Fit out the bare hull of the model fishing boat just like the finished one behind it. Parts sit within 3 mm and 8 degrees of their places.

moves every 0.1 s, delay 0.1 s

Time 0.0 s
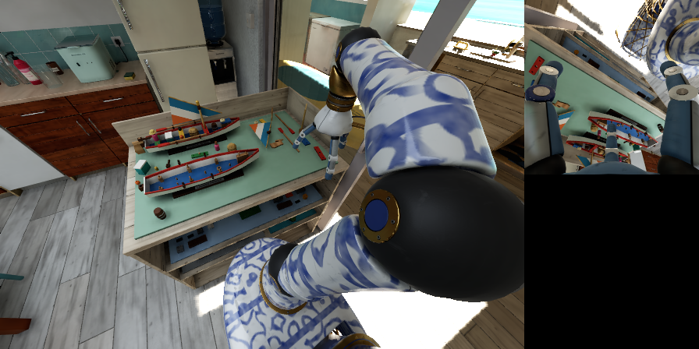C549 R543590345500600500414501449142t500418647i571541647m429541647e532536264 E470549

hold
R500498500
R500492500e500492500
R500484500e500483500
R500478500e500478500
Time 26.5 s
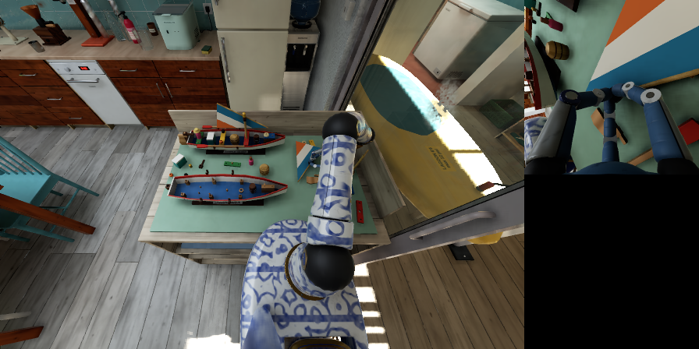C557 R560678382429571499571570495004t500493641i511503644m489502644e553587340 E500557

Rt500501500
hold
hold
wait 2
R501491498
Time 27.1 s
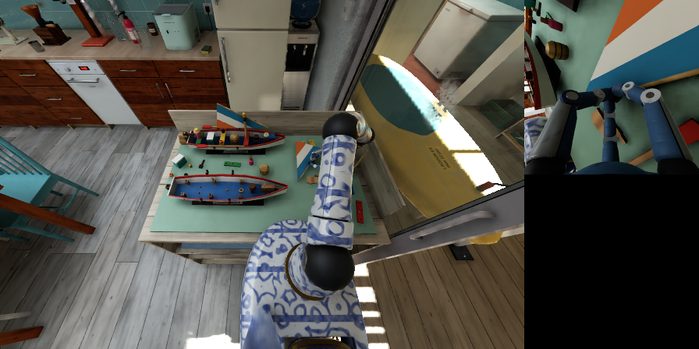C557 R560678382429571499571570495004t500493641i511503644m489502644e553587340 E500557

R503483494501499500500
R508479483502493497500e493484495
R513480471503485493500
R517487461505476490500
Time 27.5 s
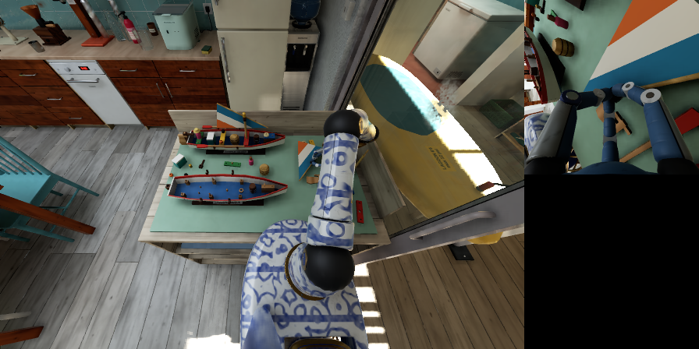C557 R562673378431572498572569499004t500493642i511503644m489502644e552582338 E500557

R519494455506469489500
R516499454504464490500
R512501455502462491500
R507502456500462493500e475490496
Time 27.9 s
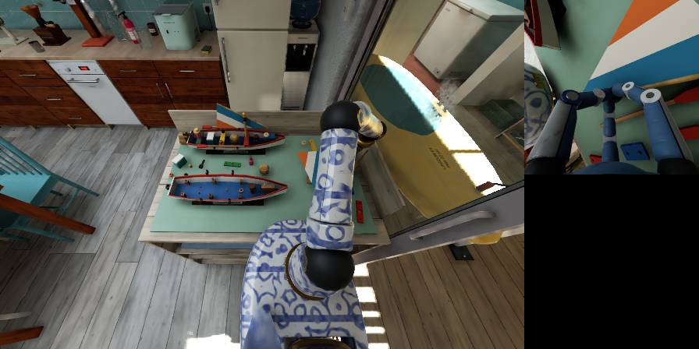C557 R570669360447582478574557535004t500493642i511503644m489502644e546574335 E500557

R502502456498461496500
R496502456495461498500
R492503455492462500500
R487505454490463502500
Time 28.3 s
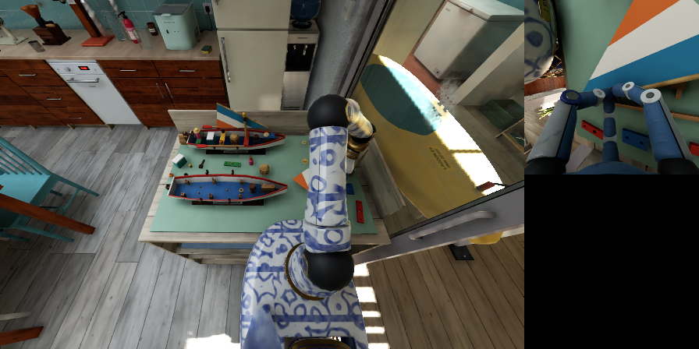C557 R572670341471584454548554569004t500493642i511503644m489502644e536569332 E500557

R485508454489466504500
R486514460490473505500e475505501
R489520468491480504500
R493521481494489502500
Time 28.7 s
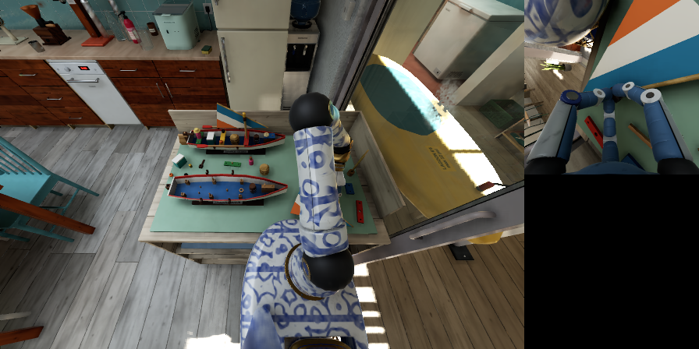C557 R567674321494576435510565575004t500493642i511503644m489502644e525567330 E500557

R497518492
R500510498
R500504500
hold
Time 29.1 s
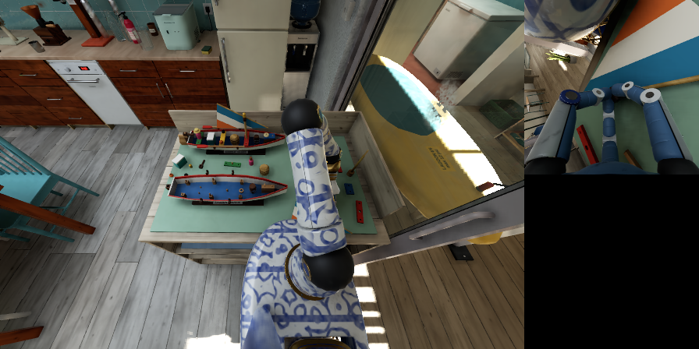C557 R566680316499572430501570572004t500492642i511502644m489500643e523572333 E500557

hold
R500500500500500500500
hold
hold
hold
R500500500500500500500
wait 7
Ri491498495m510498495
Rt500501499i496499498m504499498
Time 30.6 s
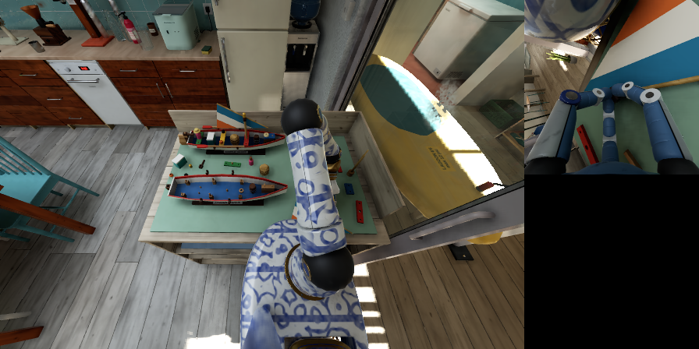C557 R566680316499571430501570571005t500492642i512502644m488500643e522572333 E500557

Rt500499500i501500500m499500500
Ri501501500m499501500
Rt500498500i502502500m498502500
Rt500497500i502502500m498502500
Rt500495500i503503500m497503500
hold
Rt500497501i503502501m497503501
Rt500495503i503504502m497505502
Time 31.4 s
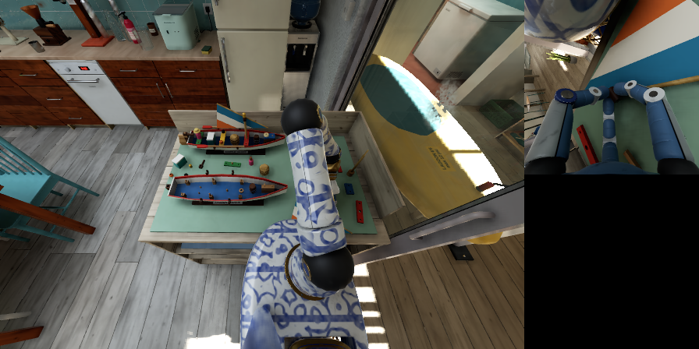C557 R566680316499571430501570571014t500487642i515505644m485503644e522572333 E500557

Rt500494503i503505502m497506502
Rt500494503i502505502m498505502
Rt500496502m498504501
Rt500497502i501502501m499502501
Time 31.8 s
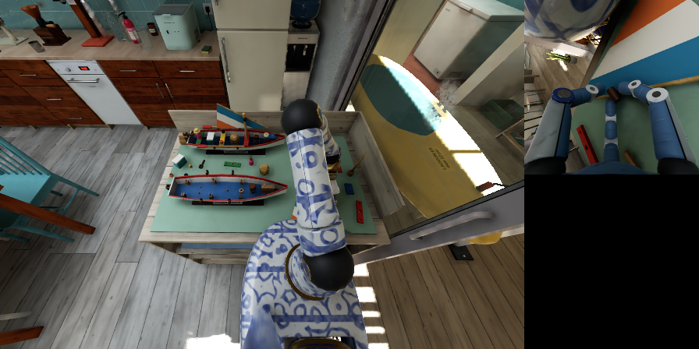C557 R566680316499571430501570571025t500480646i518510646m482509646e522572333 E500557

hold
R500499500
R500493502501500500500
R501485505
R501481505
R500481503
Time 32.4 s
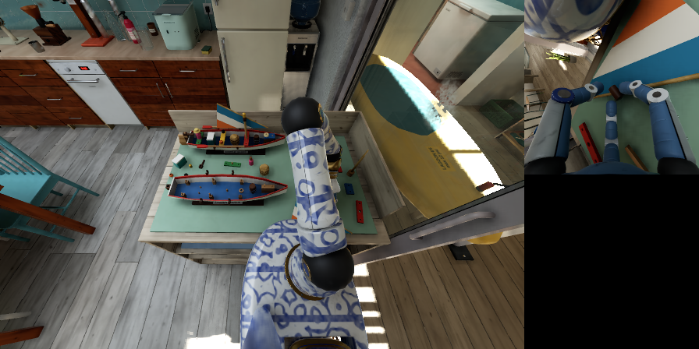C557 R566677317499572431501569572027t500478647i519511646m481511646e522570331 E500557

R500487501
hold
hold
R500500500
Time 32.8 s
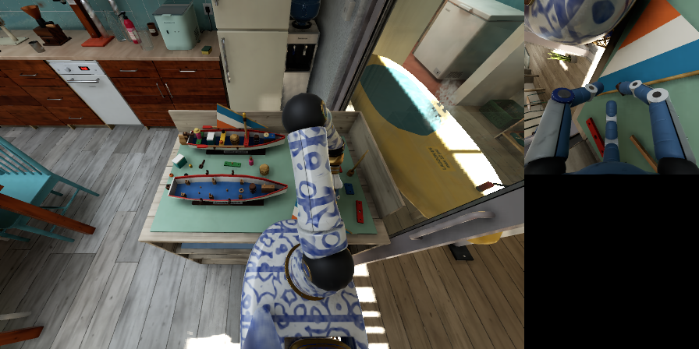C557 R566672318499572431501569572027t500478647i519511646m481511646e522566329 E500557

hold
Rt500505501i500500502m501500502
Rt500523499i496500504m503499504
Rt500542492i495501507m503498507
Rt500547484i494501507m503497507
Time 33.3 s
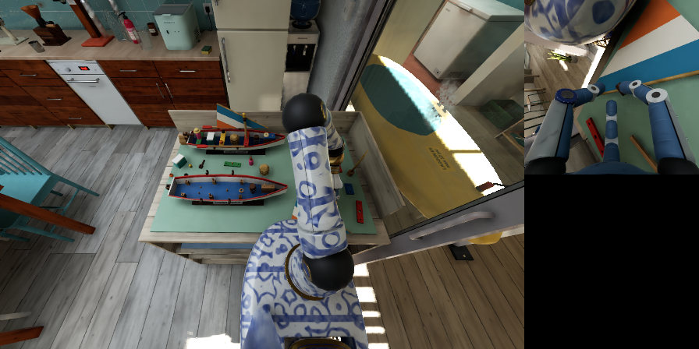C557 R566672318499572431501569572023t500484648i519511649m481511648e522566329 E500557

Rt500534484
Rt500517489m503498501
Rt500507494
hold
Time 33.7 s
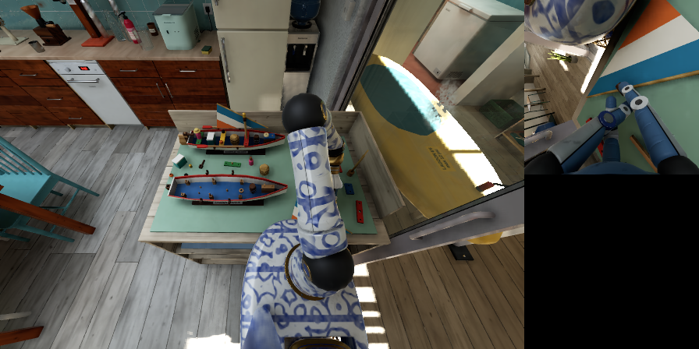C557 R566672318499572431501569572030t500531632i514513656m483509656e522566329 E500557

R500499500
R499492501
R498482502
R493470507501498502500
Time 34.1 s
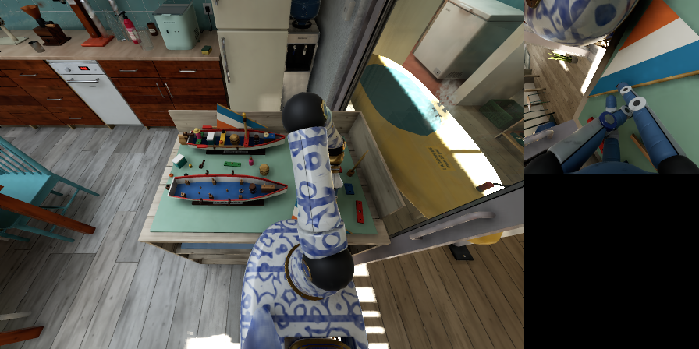C557 R565669318499572431501569572029t500534630i513512656m485508655e522565328 E500557

R486462514503495505500
R477465523505488510500e494476476
R468474532508481516500e495481479
R460486541510474520500
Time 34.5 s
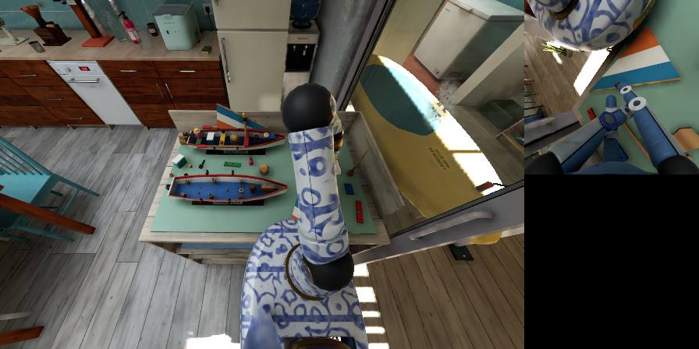C557 R558656326500576435485564575029t500534630i513512656m485508655e520556319 E500557

R456495544513468523500
R455501544514464524500
R457505541515462523500
R458507538515460521500
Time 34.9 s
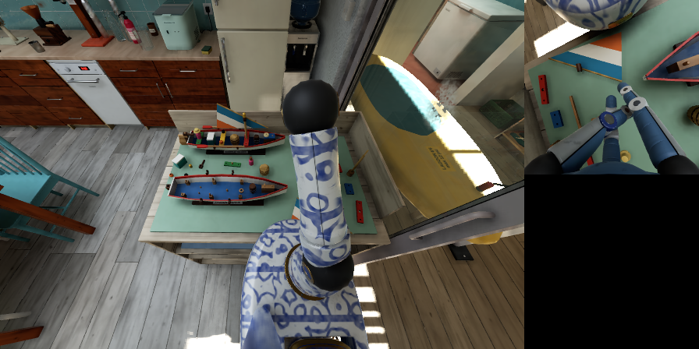C557 R540654345501587450433538564029t500534630i513512656m485508655e520551314 E500557

R457507536515459518500
R457507533515458516500e494498495
R457507531516457515500e493499496
R456507529515456512500
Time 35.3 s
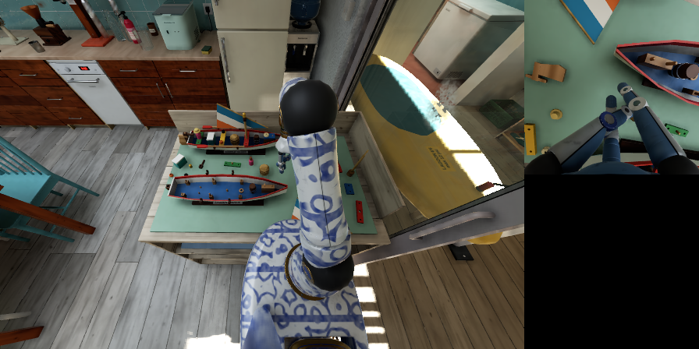C557 R521657360502595470402507516029t500534630i513512656m485508655e518550312 E500557

R455507528515456509500
R452508527515456507500
R450508526515455505500
R447508525515454502500
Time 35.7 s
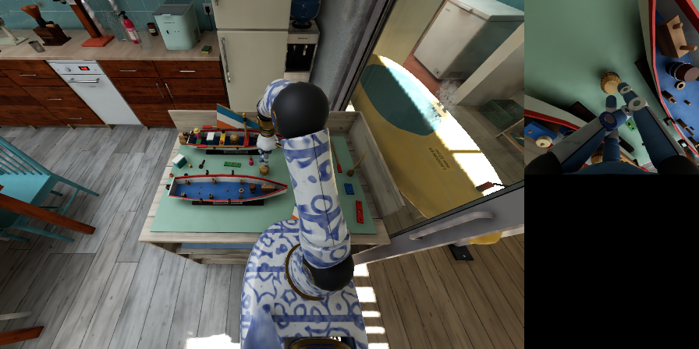C557 R502661372502600491412498453029t500534630i513512656m485508655e515551312 E500557

R445509525515455499500
R442510525514457497500
R441510525513460496500e472519505
R447510522511468495500
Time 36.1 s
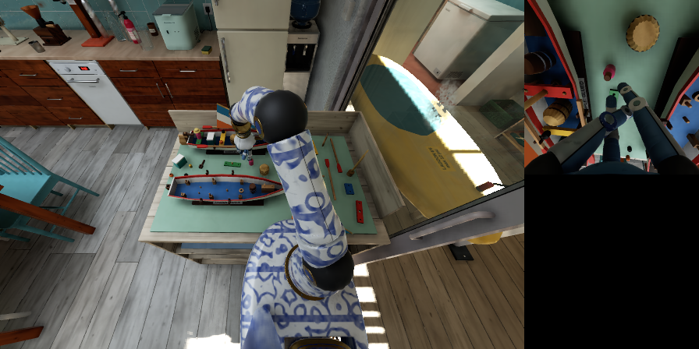C557 R478664383503599512458513410029t500534630i513512656m485508655e508556314 E500557

R456511518508476496500
R470513513505485497500
R484514508504492499500
R493510503
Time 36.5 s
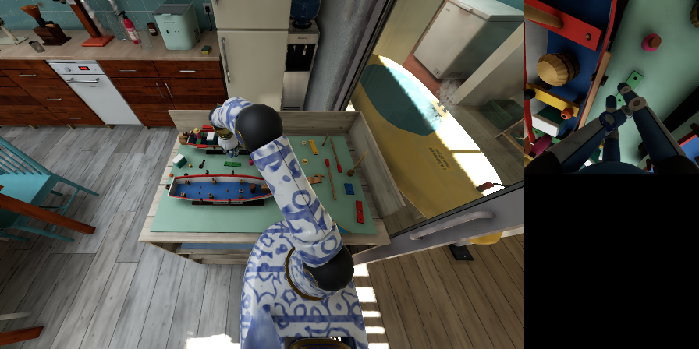C557 R462669390504597523488523403029t500534630i513512656m485508655e498564316 E500557

R498504500501499500500
hold
hold
hold
R501505498
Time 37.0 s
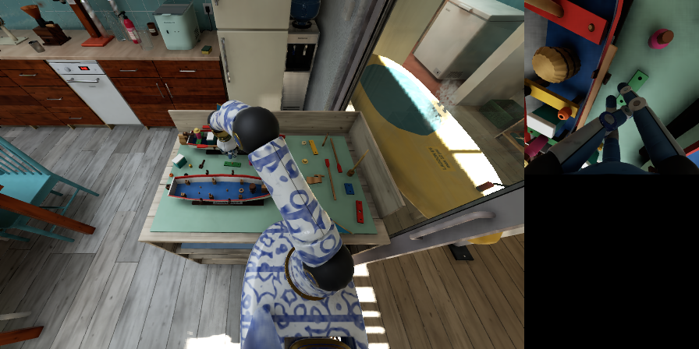C557 R461671390503597524490525404029t500534630i513512656m485508655e496566317 E500557

R501512497
R500516498500499500500
R500516500
R501516501
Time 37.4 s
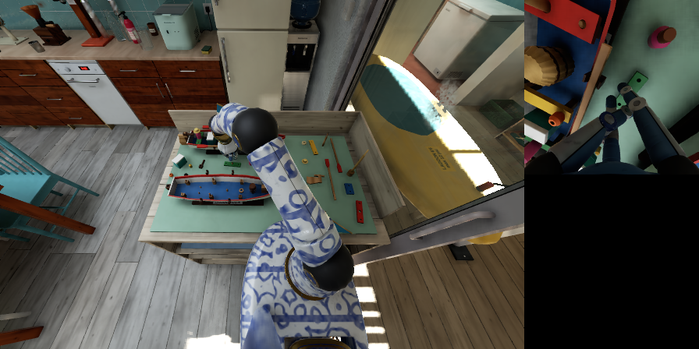C557 R461675390503597524490525404029t500534630i513512656m485508655e495568318 E500557

R501513502
R500507502
hold
R500501500
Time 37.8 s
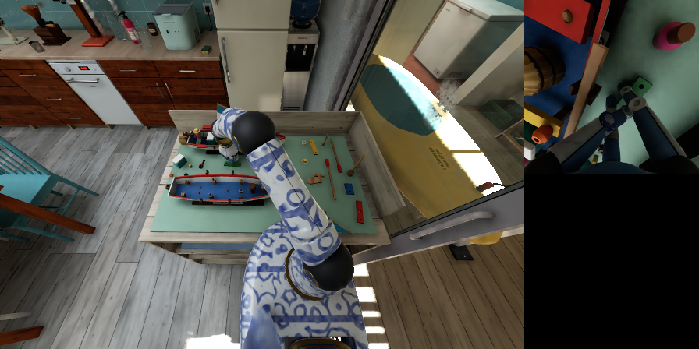C557 R461680390503597524491525404030t500534630i513512656m485508655e495571319 E500557

Ri500501500
R500501499
R500501495
R499501490
R499500487
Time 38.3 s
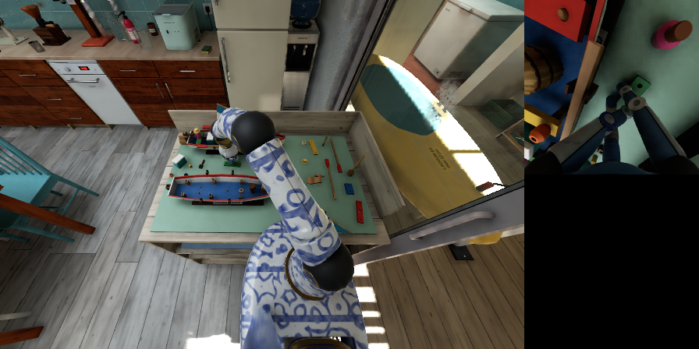C557 R461680389503597524491525404028t500534630i512510655m485508655e494570319 E500557

R499500488i501504500
R499500493500501500500i501504500
Ri502504500
Ri501504500
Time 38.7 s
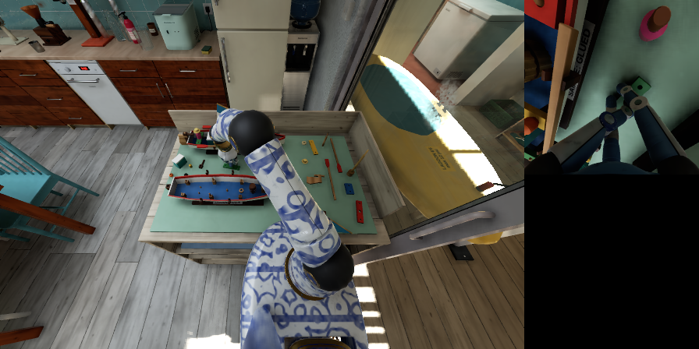C557 R461680385503597525490525404029t500534630i512511655m485508655e494568316 E500557

R500500499i500503500
Ri499502500
hold
hold
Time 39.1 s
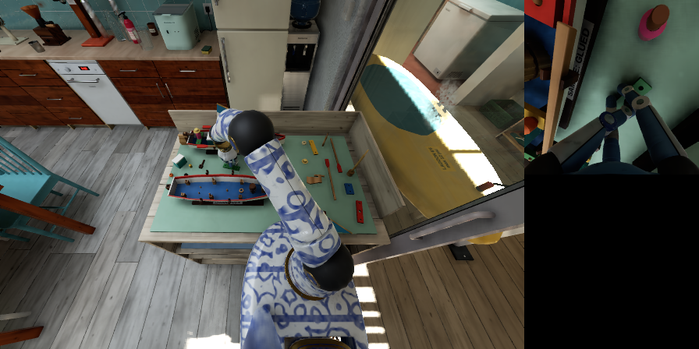C557 R461680385503597525490525404029t500534630i512512654m485508655e494568316 E500557

R500490499
R500478499
R500464499i502500501
R500457499e509480487
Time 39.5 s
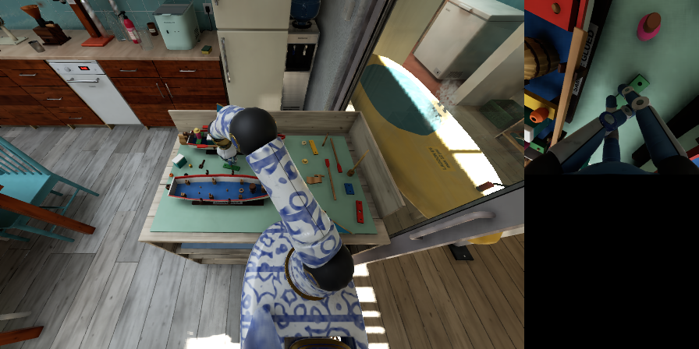C557 R460674384503597525490525404029t500534630i511513655m485508655e495565315 E500557

R500462500i501499501e507484489
R500474500e505490493
R500487501e503495497
Re501499499
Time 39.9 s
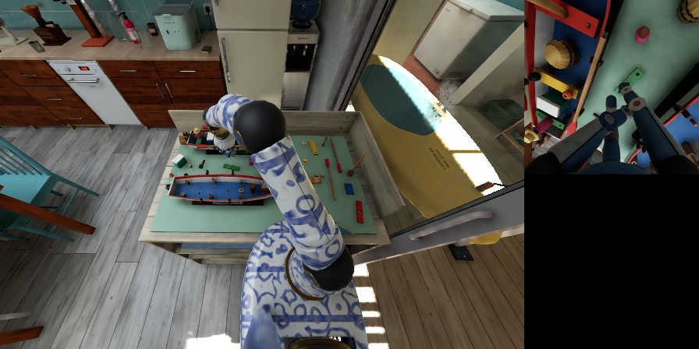C557 R460660384503597525490525404030t500534630i513513656m485508655e498559311 E500557

hold
hold
Rt500499501
Rt500485512i509504501m491505502
Rt500454525i528514501m473516502
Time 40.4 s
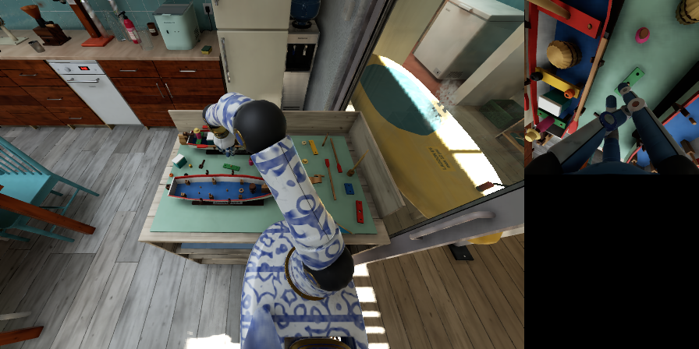C557 R460660384503597525490525404030t500533630i513513656m485508655e498558310 E500557

Rt500424524i547523495m455526496
Rt500405506i550524490m453528490
Rt500430495i536518489m466520489
Rt500456489
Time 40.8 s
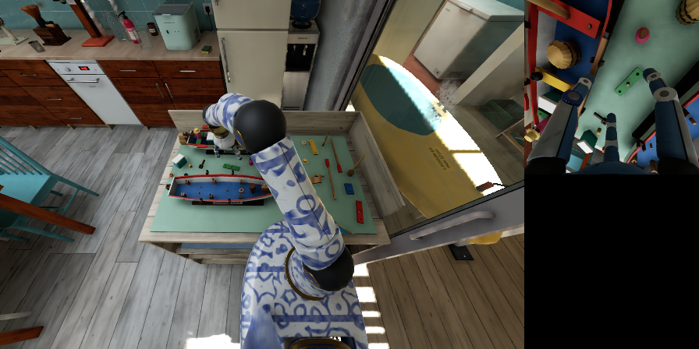C557 R460660384503597525490525404110t500446655i558534652m441533652e498558310 E500557

Rt500483494
Rm497502499
R501499500t500502499i498499500m502499500
R507494499500502501500t500509500i493495500m508496500
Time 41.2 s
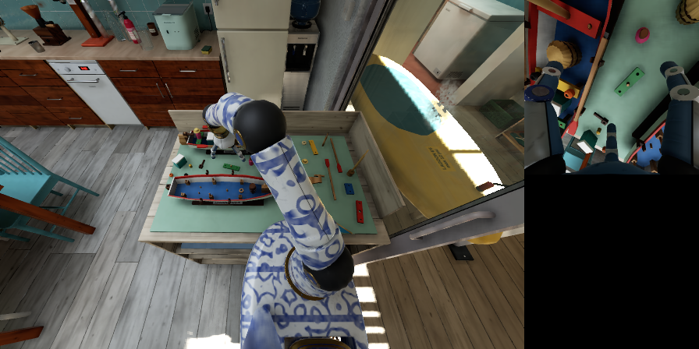C557 R460660384503597525490525404142t500418647i571541646m429541646e498558310 E500557

R517490498499505502500t500513500i489494500m511494500
R535494496499512504500t500511500i490494500m510495500
R552501495499520505500t500508500i490494500m509495500
R563505494498529507500t500505500i490494500m510494500
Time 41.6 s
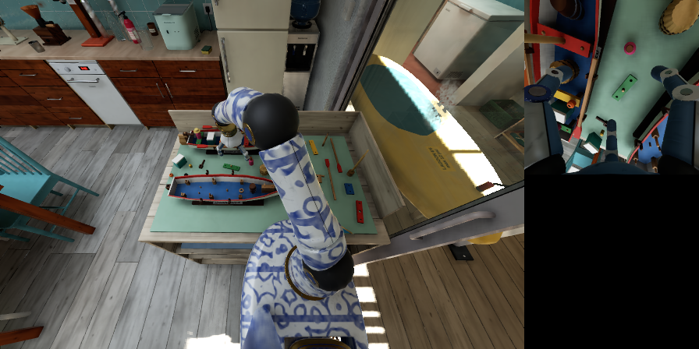C557 R471658383502597524477523406120t500432647i559534647m441534647e503554309 E500557

R568507493497535508500t500504500i490494500m509494500e523487496
R569508493497539508500t500505500i490494500m509494500e521489497
R569508492497543508500t500507500i490494500m510494500e521492499
R569508490497546508500t500508500i490494500m510495500e521494501
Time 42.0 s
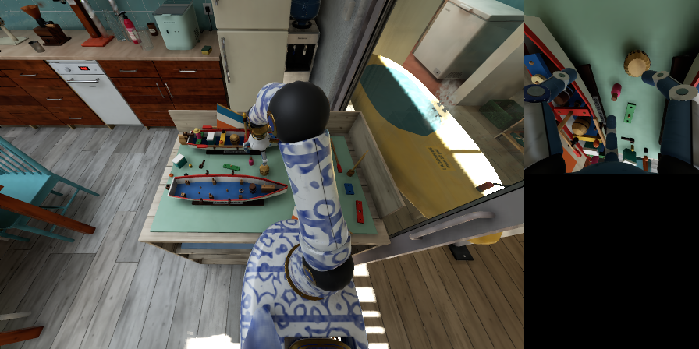C557 R500661381502598519429515431099t500438647i547527647m452528647e513548307 E500557

R568508489496548508500t500509499i490494496m510495498e520496502
R566508487496548508500t500509499i490494492m510494493e518498503
R564508485496548507500t500509500i490494490m510494490
R563507482496549506500t500508500i495497494m505497494
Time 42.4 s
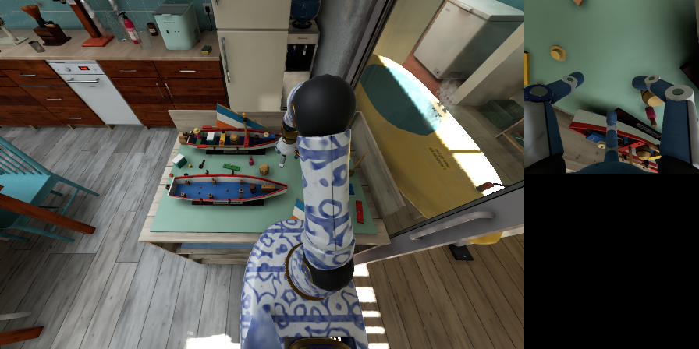C557 R525664376501599514401503485075t500448646i536521643m463522645e522546308 E500557

R563508481496549505500t500511495i497498496m504498495
R564508478496548505500t500512490i499500498m502499497
R564508476496548504500t500508495i497499498m503498498e516505509
R564508473496546503500t500503502i494497497m507496497e515507511
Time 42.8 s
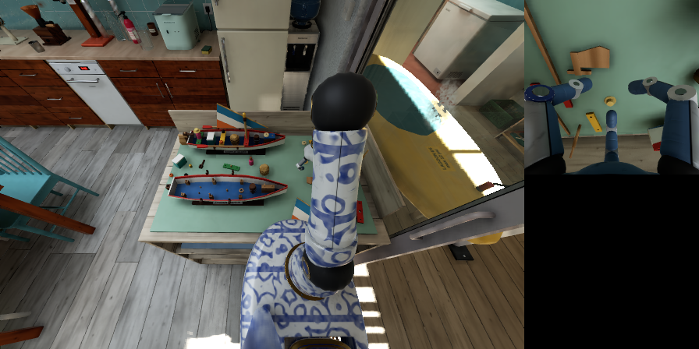C557 R556667367500600507422495562055t500463640i530517636m470517636e531546310 E500557

R563508472496544502500t500499500i501500500m500500499
R563508471496540501500t500502496i501500500m500500499
R562508472496536501500t500505496i497498499m503499499
R555509475497529500500t500500498i502501501m498501501
